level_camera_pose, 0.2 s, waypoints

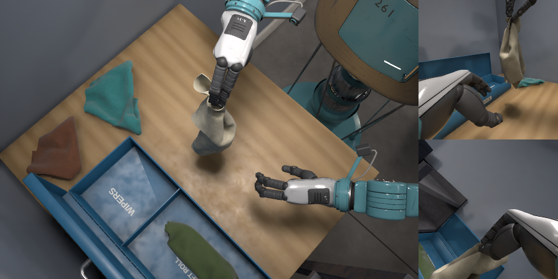R 23 541 234, -24 76 -60, -29 -64 -71, 0, tips 15 31 124, 18 45 123, 5 46 125. L 147 754 152, -46 74 48, 88 30 37, 55, tips 15 -12 124, 21 -82 126, 4 -82 125. Base. Camera 1773, 1 96 29, 100 -1 0
R506635308476576440471436429000t500500500i500500500m500500500 L537689288454574548588530537055t500500500i500500500m500500500 B500500500

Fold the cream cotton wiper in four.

R507635308t502517494i502490495m499496498 L535689288452567556587526543054t500499500i500501500m500499500
